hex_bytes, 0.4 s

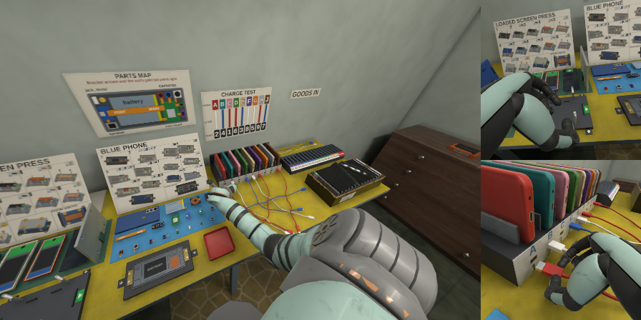R -44 642 567, -31 78 54, 85 -2 52, 6, tips 15 26 90, 16 50 92, 5 38 52. L -452 447 -25, 41 82 41, 71 0 -70, 14, tips 14 -21 90, 14 -58 92, 5 -36 62. Base. Head -43 36. Camera 1461, 2 61 79, 100 -4 0

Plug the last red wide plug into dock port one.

8158098127EA81E814FFF800800800800800800800800800800800800800800800D3B800800800800800800800800800800800800800800
